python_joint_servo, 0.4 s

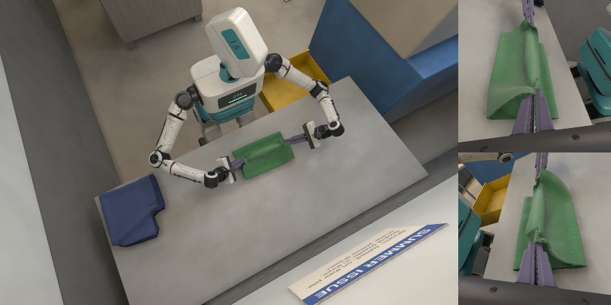R joints 56 50 -50 103 117 -83 -26, 392 -97 890, -25 74 -63, 88 -9 -46, 2. L joints 50 45 -34 91 113 -104 -36, 408 163 890, -33 -70 -63, -89 1 46, 4. Torso joints 258. Base. Camera 736 -307 2154, -31 13 -94, 44 90 -2
right.servo_j([0.970, 0.873, -0.867, 1.800, 2.045, -1.446, -0.454])
right.gripper.move(0.002)
left.servo_j([0.866, 0.781, -0.593, 1.587, 1.979, -1.808, -0.621])
left.gripper.move(0.004)
torso.move(0.258)
base.move(0.000, 0.000, 0.000)

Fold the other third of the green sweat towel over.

right.servo_j([0.942, 0.839, -0.859, 1.779, 2.028, -1.502, -0.724])
right.gripper.move(0.000)
left.servo_j([0.883, 0.786, -0.663, 1.570, 1.994, -1.820, -0.909])
left.gripper.move(0.000)
torso.move(0.259)
